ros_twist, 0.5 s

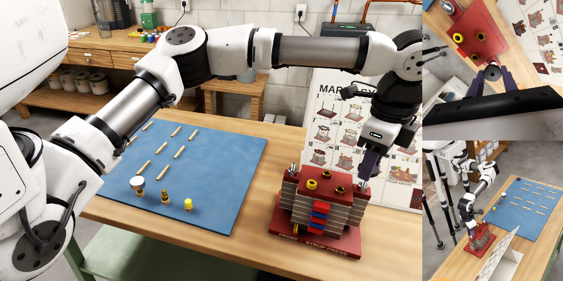R 629 -441 203, 1 0 -100, 92 -38 0, 36. Base. Camera 130 -317 567, 76 32 -57, 37 -93 -3

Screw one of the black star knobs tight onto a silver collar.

twist: {linear: {x: 0.001, y: -0.001, z: -0.009}, angular: {x: 0.00, y: 0.00, z: 0.00}}
gripper: {position: 0.024}
cmd_vel: {linear: {x: 0.000, y: 0.000}, angular: {z: 0.000}}
